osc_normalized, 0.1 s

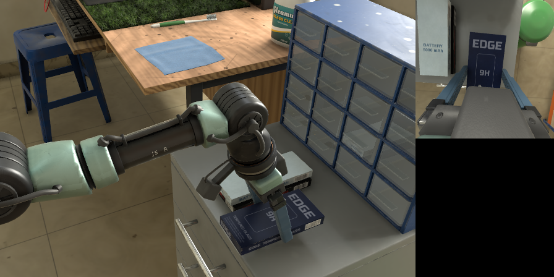R 488 -22 70, 31 0 -95, -1 -100 0, 75. Camera 169 -424 601, 36 72 -59, 90 -44 0

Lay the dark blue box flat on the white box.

[0.040, 0.074, 0.005, 0.000, 0.000, 0.000, -0.62]
